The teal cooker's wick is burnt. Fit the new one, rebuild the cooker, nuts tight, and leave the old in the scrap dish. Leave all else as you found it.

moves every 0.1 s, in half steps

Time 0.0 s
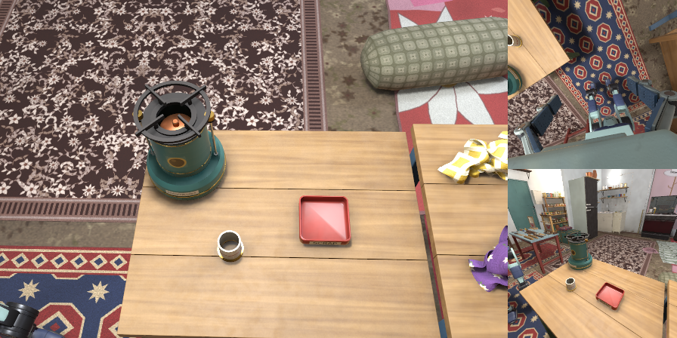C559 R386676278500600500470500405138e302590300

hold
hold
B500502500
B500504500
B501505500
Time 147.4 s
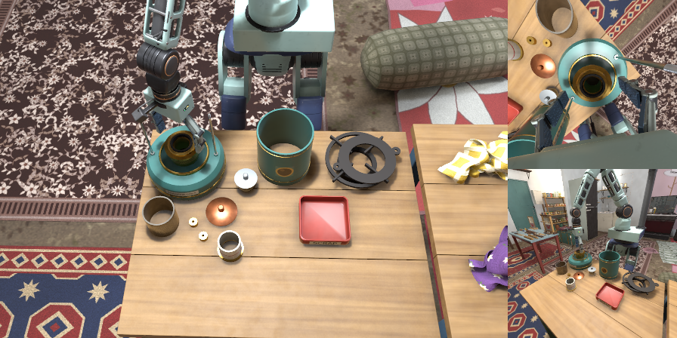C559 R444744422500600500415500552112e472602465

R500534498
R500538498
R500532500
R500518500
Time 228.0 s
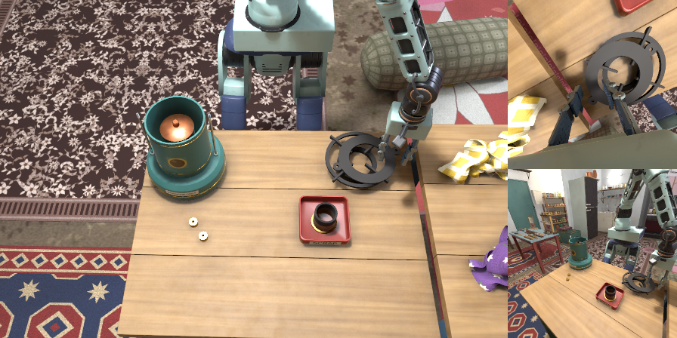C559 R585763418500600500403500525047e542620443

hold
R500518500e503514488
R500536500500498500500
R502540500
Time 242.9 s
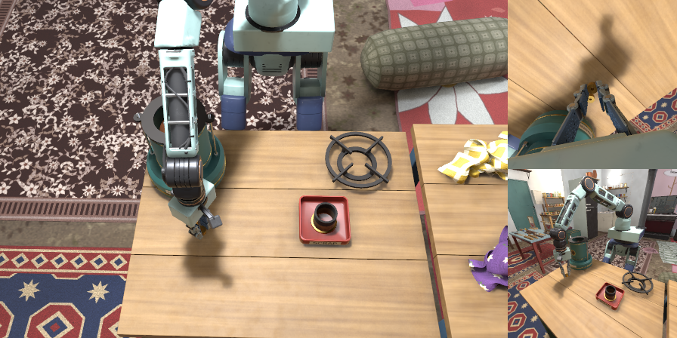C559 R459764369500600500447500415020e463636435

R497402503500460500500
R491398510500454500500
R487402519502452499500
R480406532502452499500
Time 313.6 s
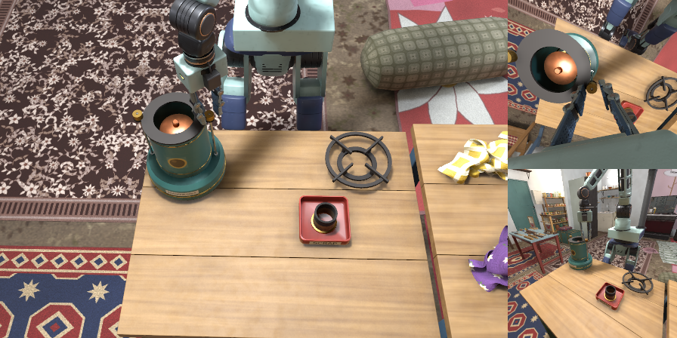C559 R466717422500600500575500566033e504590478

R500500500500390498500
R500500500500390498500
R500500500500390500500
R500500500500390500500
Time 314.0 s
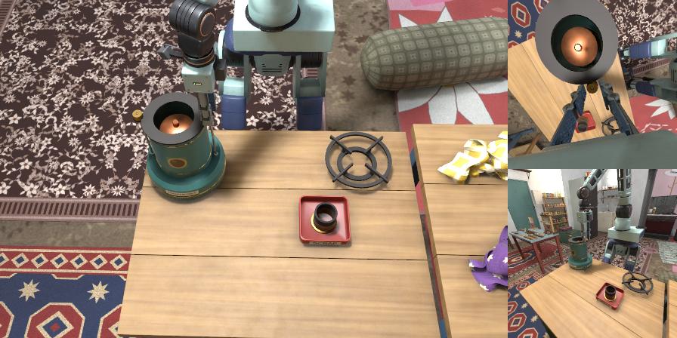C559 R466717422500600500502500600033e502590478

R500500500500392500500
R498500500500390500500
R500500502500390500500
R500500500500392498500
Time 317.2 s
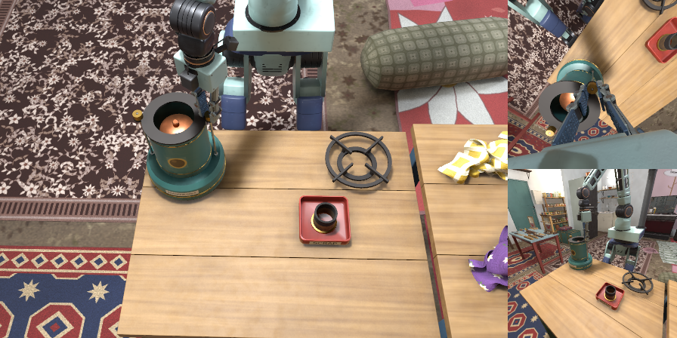C559 R466717422500600500578500437022e495590482

R500500500500574500500
R500500500500596500500
R500500500500606500500
R500500500500608500500
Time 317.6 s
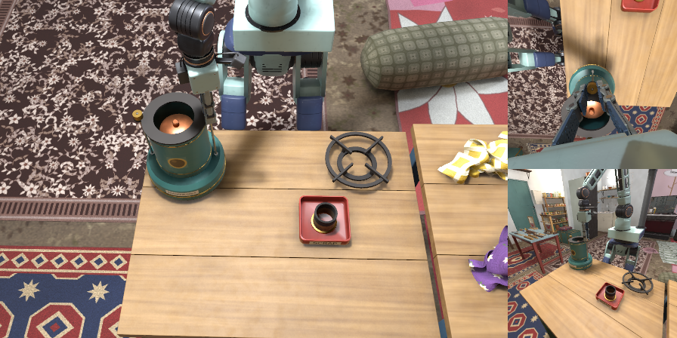C559 R466717422500600500526500404022e496590481

R500500500500606502500
R500500500500606502500
R500500500500608500500
R500500500500608500500
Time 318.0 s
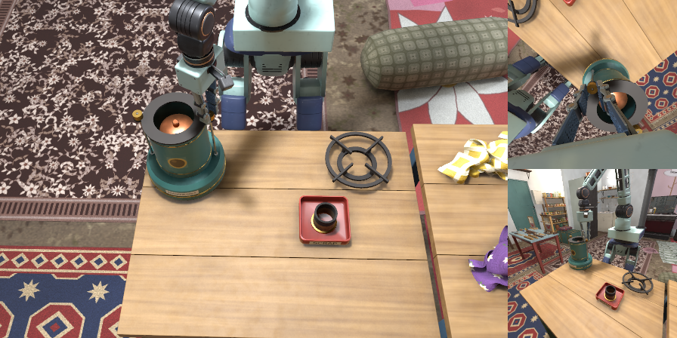C559 R466717421500600500439500421022e497590481

R500500500500608500500
R502500500500608502500
R502500500500608502500
R502500500500608500500
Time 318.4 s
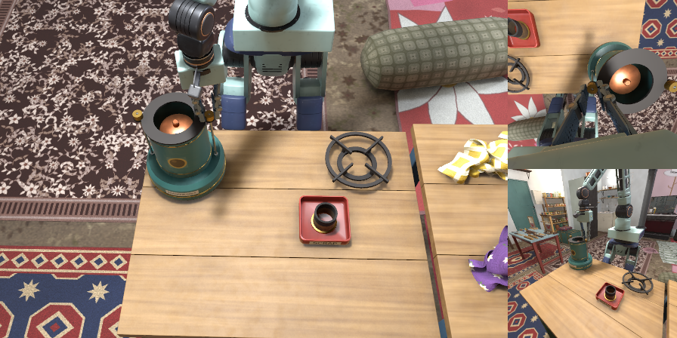C559 R466717421500600500400500491022e498590480

R502500500500608500500
R502500500500606502500
R502500500500608502500
R502500500500608500500
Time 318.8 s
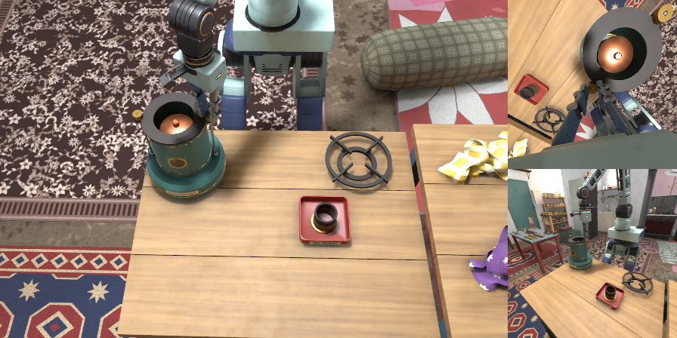C559 R466717421500600500425500567022e499590479

R502500500500608500500
R502500500500608500500
R502500500500608500500
R502500500500608500500
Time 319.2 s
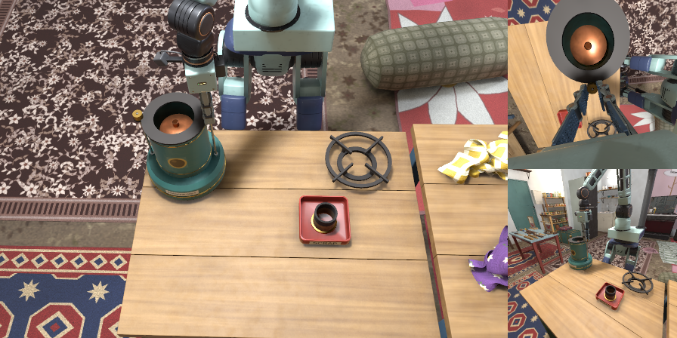C559 R466717422500600500497500600022e501590479

R502500500502608500500
R502500500502608500500
R502500500500608500500
R502500500500608500500
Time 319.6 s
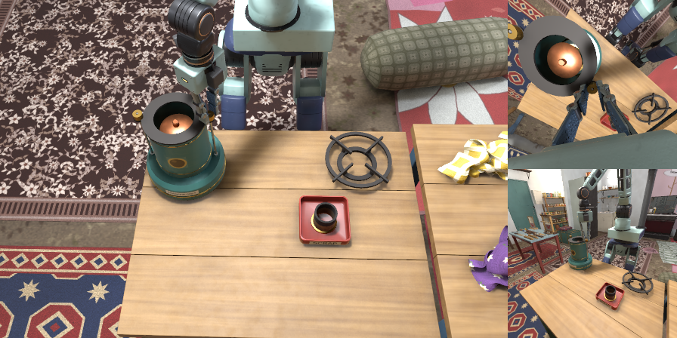C559 R466717422500600500571500570022e502590478

R502500499500608500500
R502500499500606500500
R502500499500590500500
R502500499500568500500
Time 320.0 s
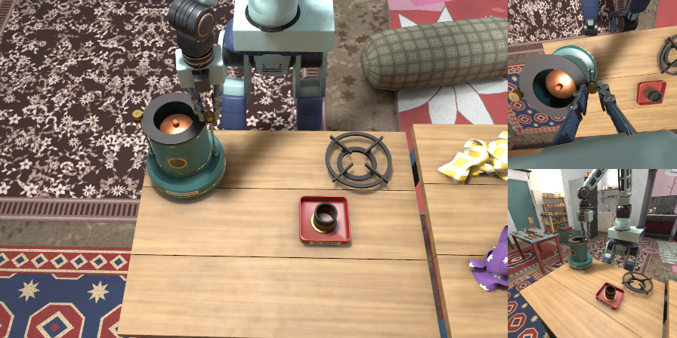C559 R466717422500600500600500505022e504590477

R502500499500544500500
R502500500500522500500
R502500500500514500500
R502500500500514500500
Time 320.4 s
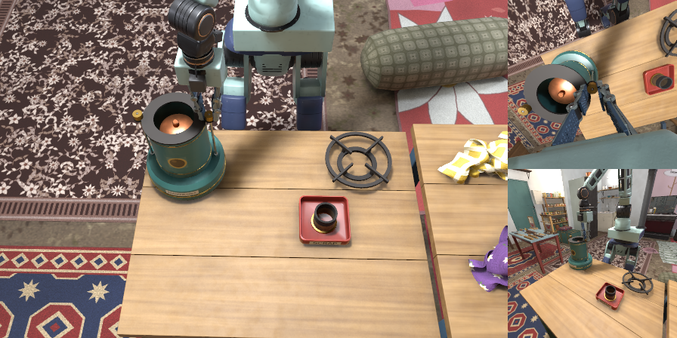C559 R466717422500600500599500488022e505590477

R502500499500514500500
R502500499500514500500
R502500500500514500500
R500500500500496500500
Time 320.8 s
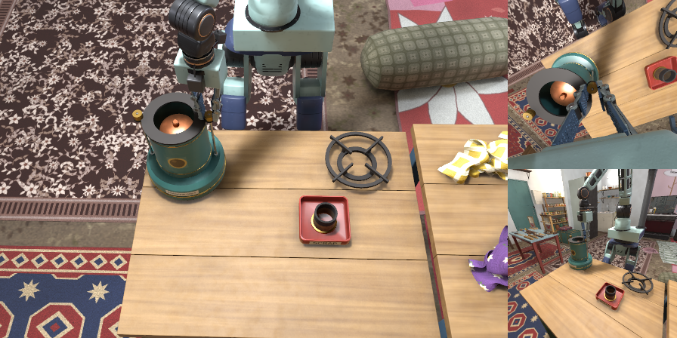C559 R466717422500600500598500479022e505590476

hold
hold
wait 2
R500500500500498500514
hold
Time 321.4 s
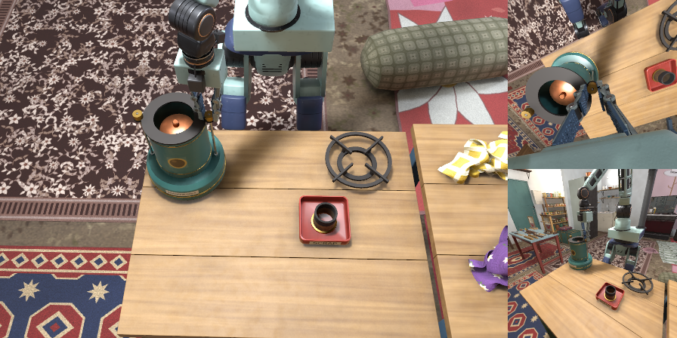C559 R466717422500600500598500482022e505590476

hold
hold
hold
hold
R500494500
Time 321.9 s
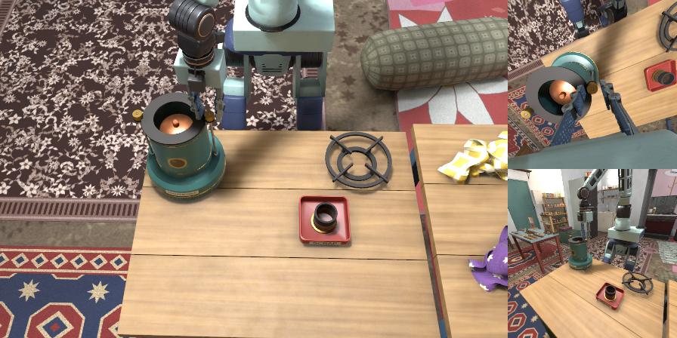C559 R466717422500600500599500483036e505590476

R500480500
R502464500
R506458500
R521460499500494500503
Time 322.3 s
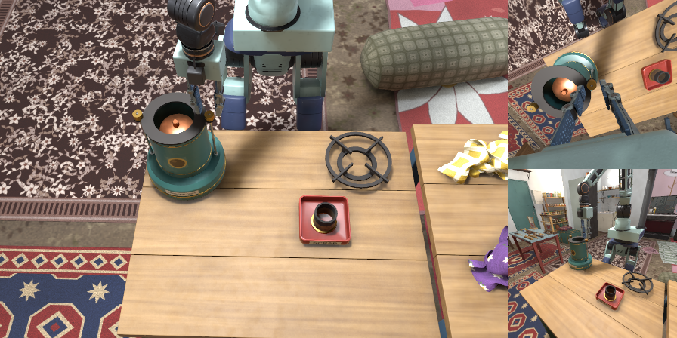C559 R466710422500600500599500483036e505589482

R546478497500484500500
R571498495500472500507
R591516492502454500500
R599526492502440500507
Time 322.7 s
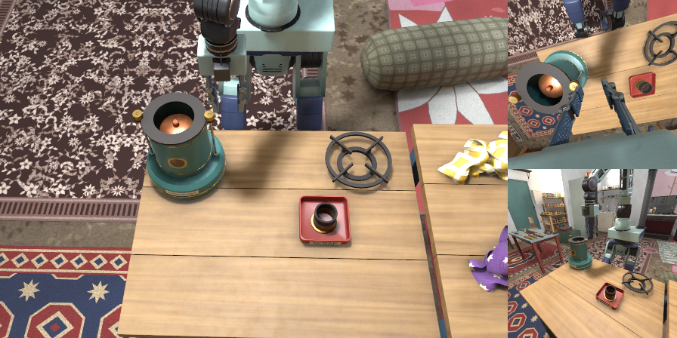C559 R481709420499600500600501505045e506588488

R601534492500434498500
R598538494500434498507
R597542491500434498500
R597544491499434498506
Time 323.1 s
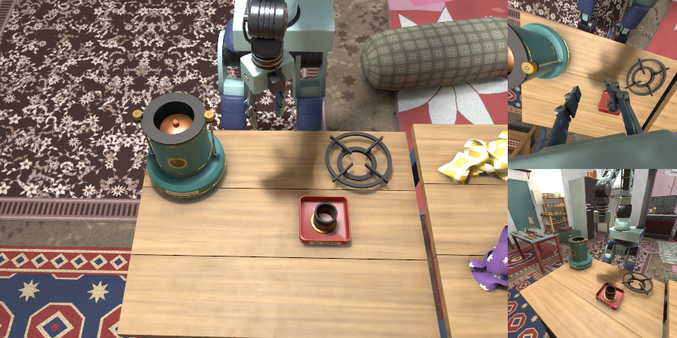C559 R503717418499600501585501553057e510589483

R595544493499434498500
R595546493500434498507
R595548491500434498500
R595550493499434498507
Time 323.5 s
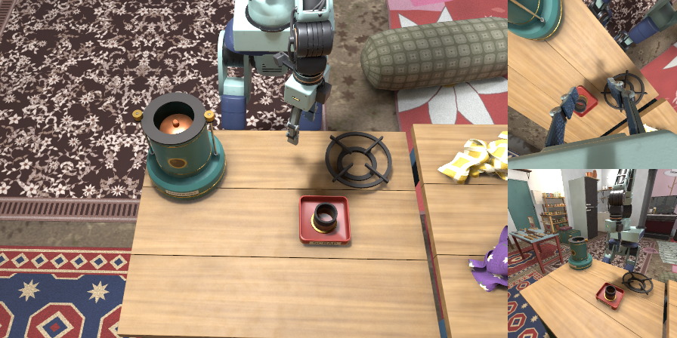C559 R521726417499600500553500585070e518592474

R592550494499434498500
R591550492500432498507
R591554492500432498500
R591556492499434498507
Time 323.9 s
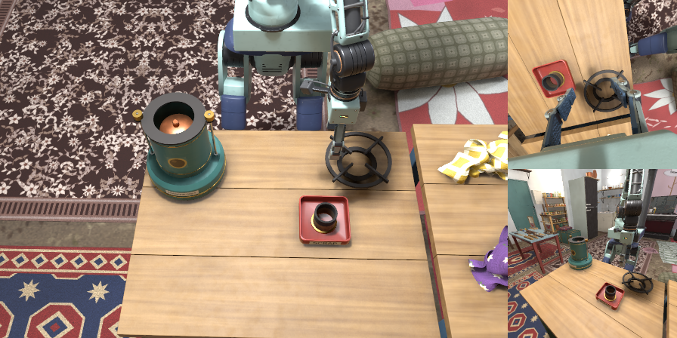C559 R544739415499600500497500600082e528598464

R588556493499434498500
R586558493500434498506
R582560492500438498500
R578562493499444498500
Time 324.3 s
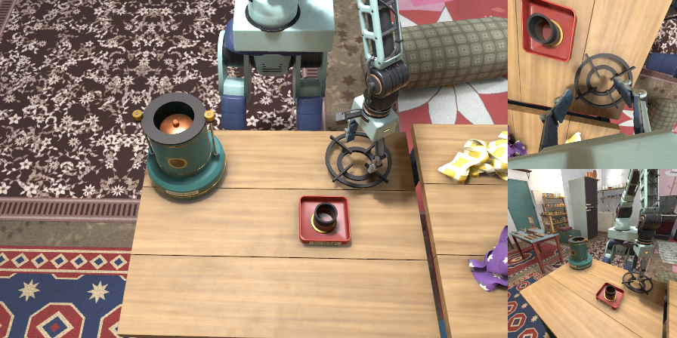C559 R563752413499600501449499586094e538609453

R565558496499460498500
R550552496499476498500
R530540497499488498500
R513528499500496500503
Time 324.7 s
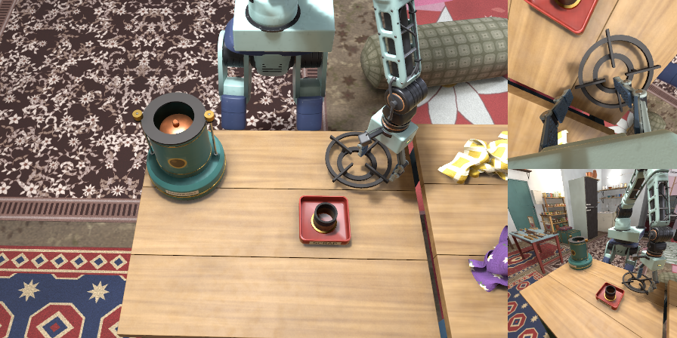C559 R574763412500600500432500574094e546618447

R504514499
hold
hold
hold
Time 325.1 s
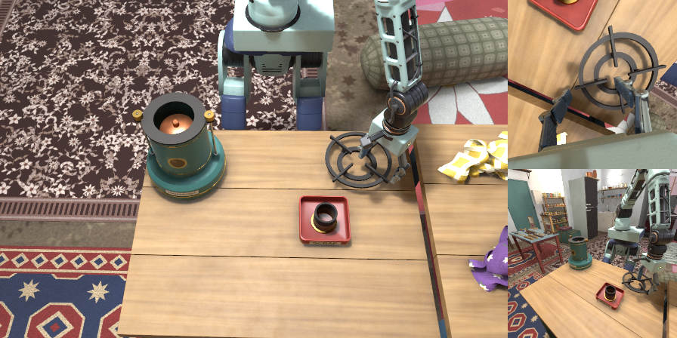C559 R575766412500600500432500573097e547620446

hold
R501514496
R500530492
R500536494500502500500
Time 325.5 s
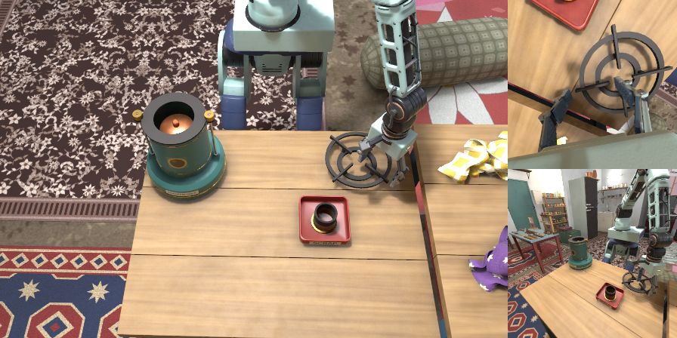C559 R575770411500600500432500573097e548622444

R500532498
R500520502
hold
hold
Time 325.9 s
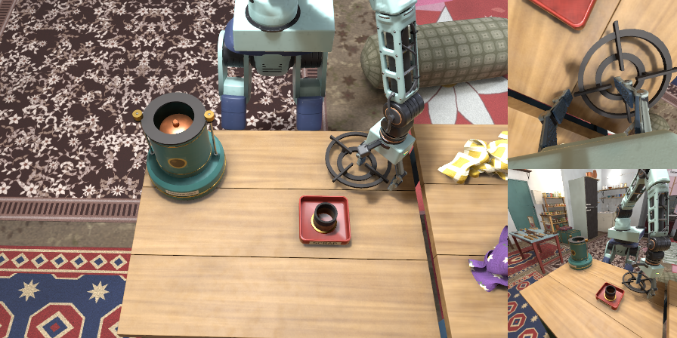C559 R575773411500600500432500574097e550625443

R500498500498500500460
R500500500500500500460
R500500500500500500460
R500500500500500500460
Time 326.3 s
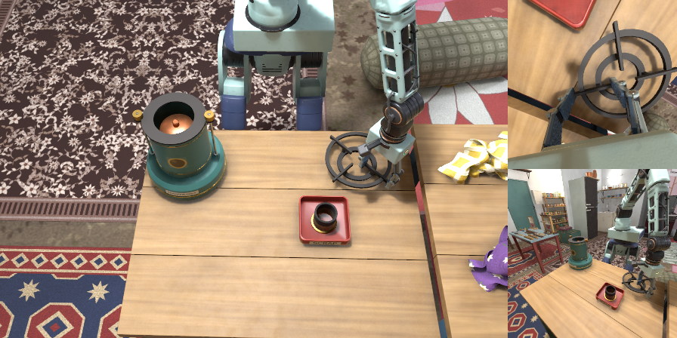C559 R575773411500600500433500574079e550625443

R500500498500500500490
R500500498500500500490
R500498500500500500490
R500482500
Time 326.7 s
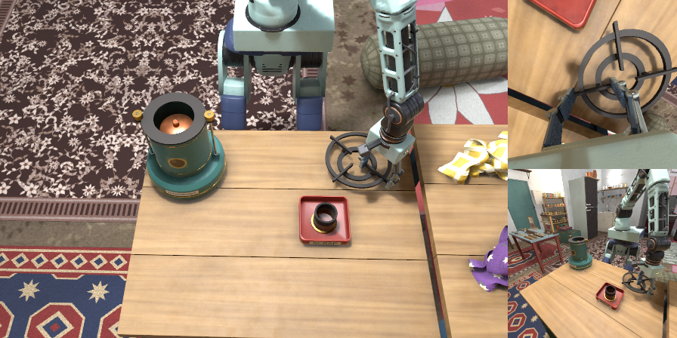C559 R575773411500600500433500574079e550625443

R498460500
R489432501
R477408500
R459400500
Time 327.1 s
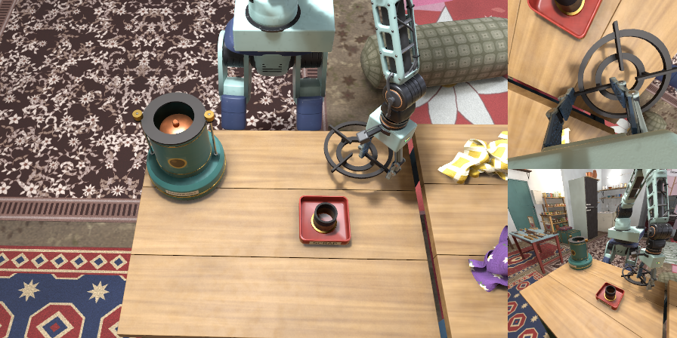C559 R573760411500600499432501574079e544615449

R445404499
R435412498
R428416499e430448540
R419420500
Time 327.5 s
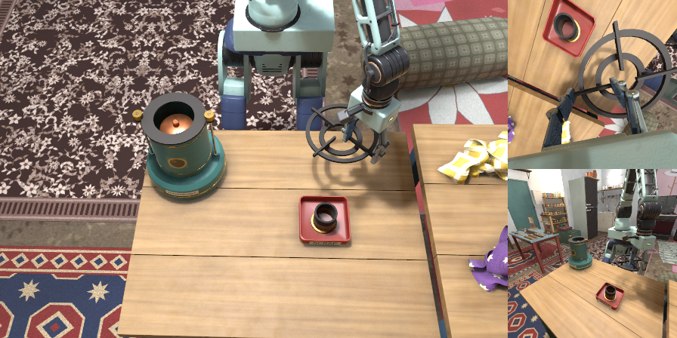C559 R559740411501600499432501574079e529602458

R414424499
R412430499
R412434499
R408436498
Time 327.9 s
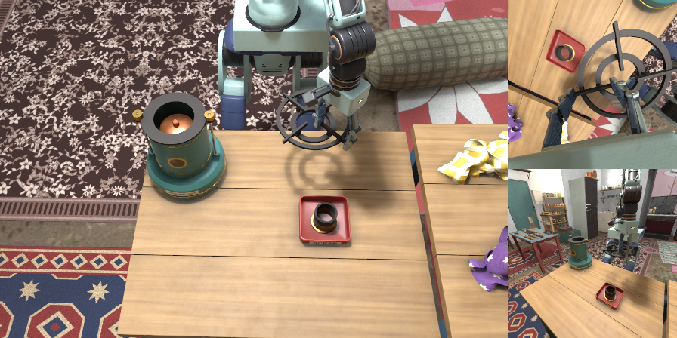C559 R537723411501600499432501574079e516593470

R405438499
R405444499
R403446499503498503500
R402448498
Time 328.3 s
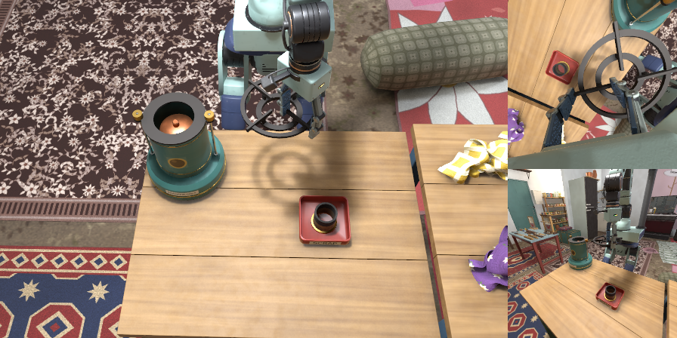C559 R516711411501600500432500573079e509589481

R400452498
R398456497
R396458497
R394462496
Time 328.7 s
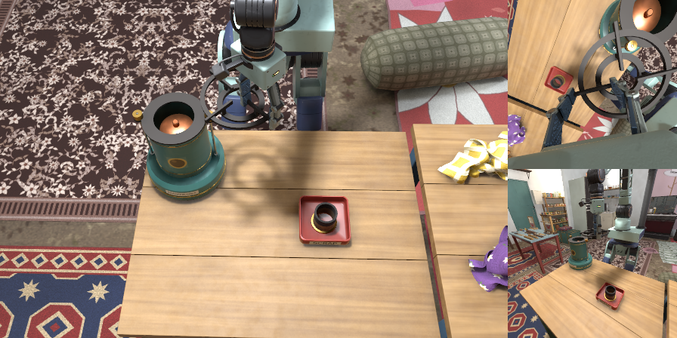C559 R496702411501600500432500573079e505588486

R393468498
R391476499
R391486498
R396504497
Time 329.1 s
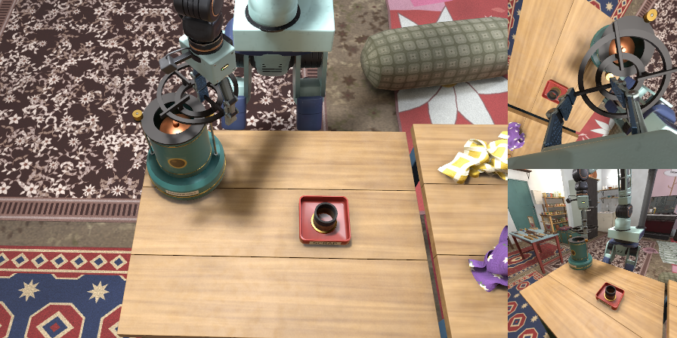C559 R470698410501600500431500573079e501589484

R402520498
R426542498
R453554499
R480550499
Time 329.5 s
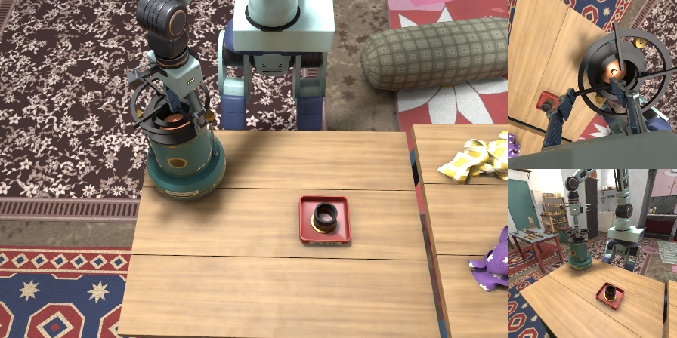C559 R455707410501600500432500573079e496591475

R496534501
R502516500
R502504499
hold
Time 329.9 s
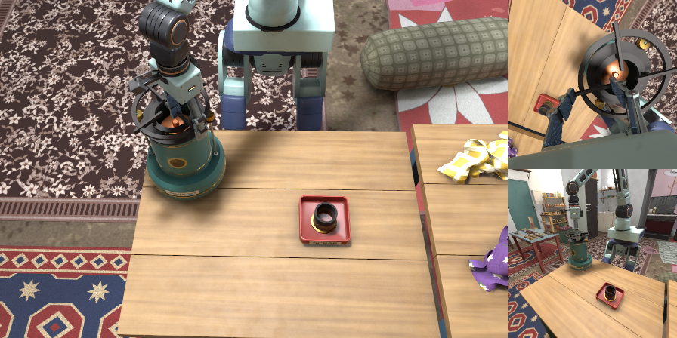C559 R455711410500600500432500573079e495593472

R500498500
R500498502501500502500
hold
hold
hold
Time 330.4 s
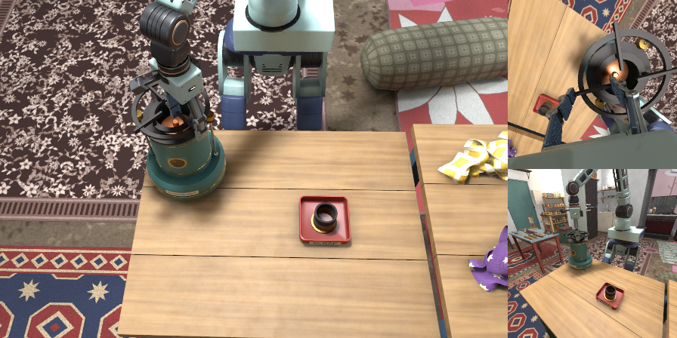C559 R455711410499600500432499573079e495593472

R500500500502500500500
R500504502
R500508502
R500508502
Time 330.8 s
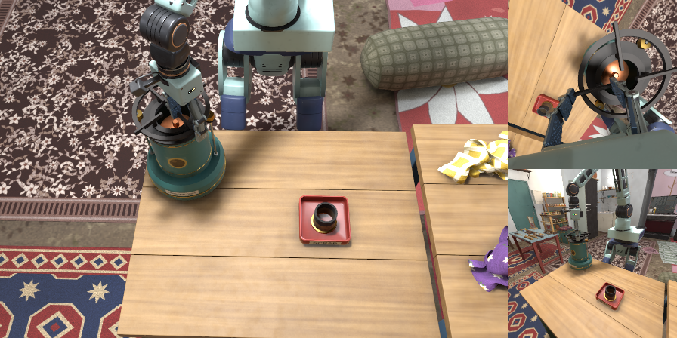C559 R455713410500600500432500573079e494593471

R500508500
R500508500
R500508502
R500506502
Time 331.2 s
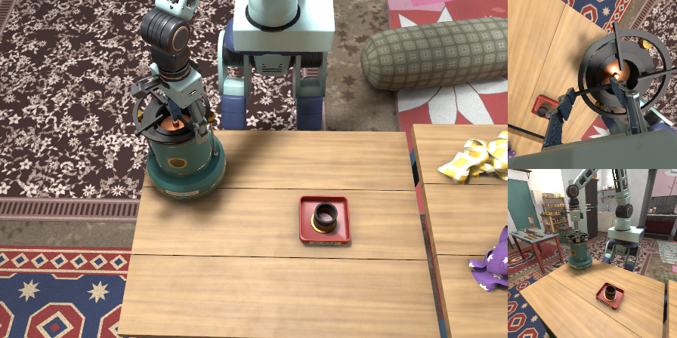C559 R455715410500600500432500573079e494593470

hold
R500498500
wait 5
R500500500500500500517
hold
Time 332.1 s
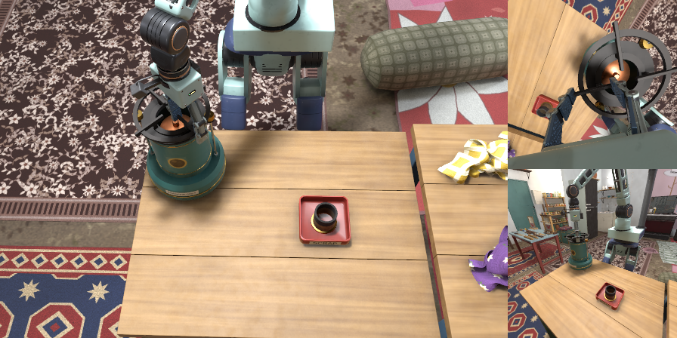C559 R455715410500600500432500573081e494593470

hold
hold
hold
hold
R500496502
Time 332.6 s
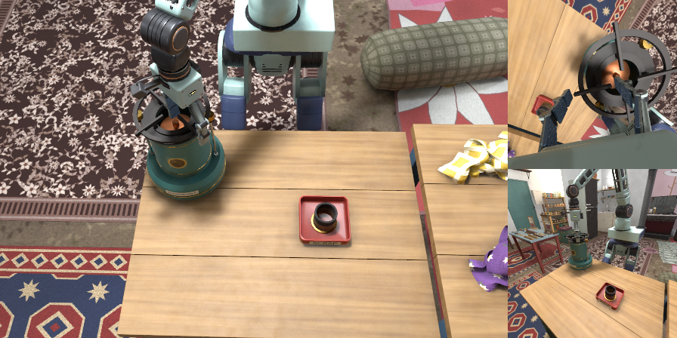C559 R455715410500600500432500573096e494593470

R500482502
R500464500
R502440500
R501422502500500500503
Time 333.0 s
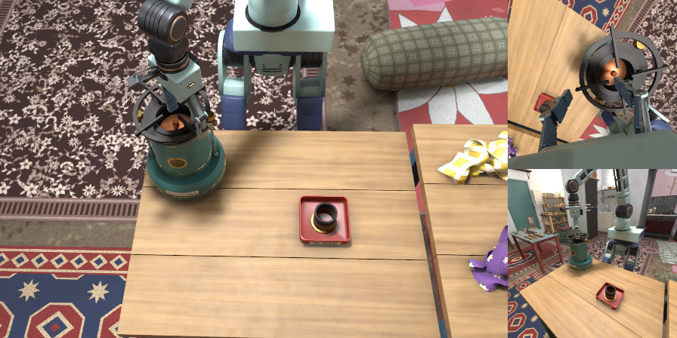C559 R455707410500600500432500573096e495592474

R504410509
R510410519500500500512
R516416533
R521426540500502498512
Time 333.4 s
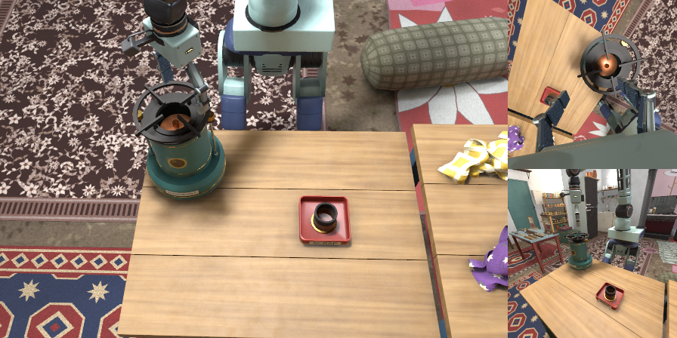C559 R457689413499600500432500573108e499588487

R524444545
R521462540502500500506
R517476531
R512488519
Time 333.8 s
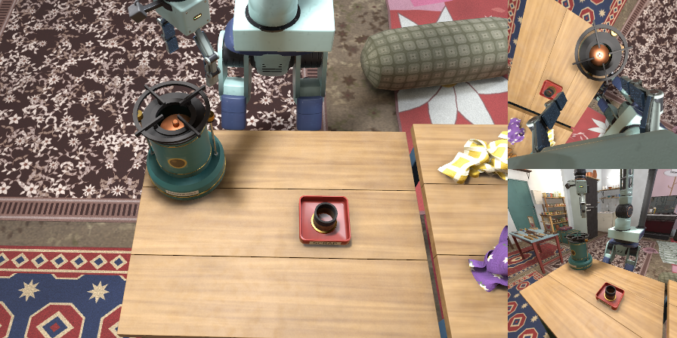C559 R462678423499600500432500573120e503587498

R504496509500500498500
hold
hold
hold
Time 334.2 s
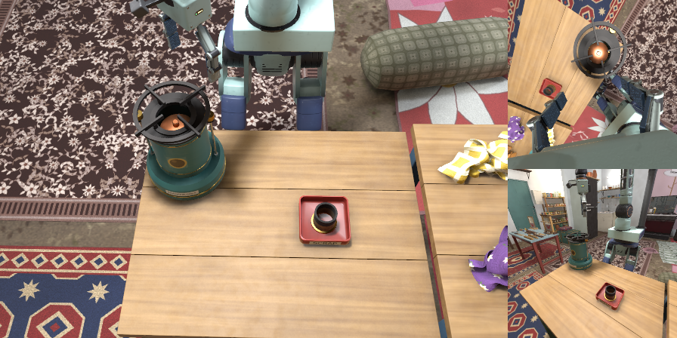C559 R462677424500600500432500573120e503586500

hold
hold
hold
hold
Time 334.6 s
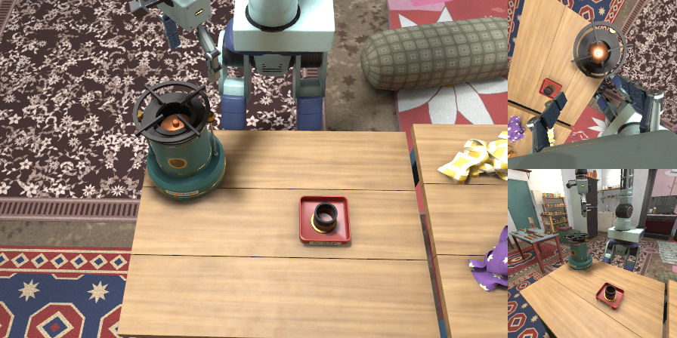C559 R462677424500600500432500573120e503586500

hold
hold
hold
hold
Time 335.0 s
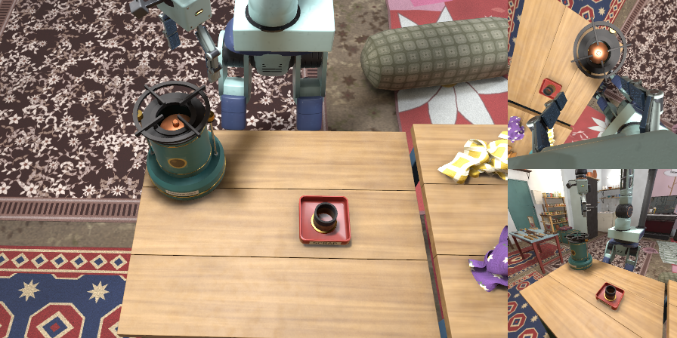C559 R462677424500600500432500573120e503586499

done
